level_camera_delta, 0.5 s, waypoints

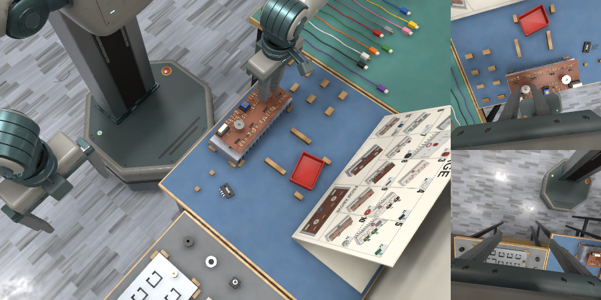R -280 712 207, 0 100 0, 65 0 76, 128. L 109 821 512, 0 100 0, -71 0 -70, 30. Base. Camera 920, 0 92 40, 100 0 0

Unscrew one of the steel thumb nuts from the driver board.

R500500500500500500500 L500504500499632500500 B500500500
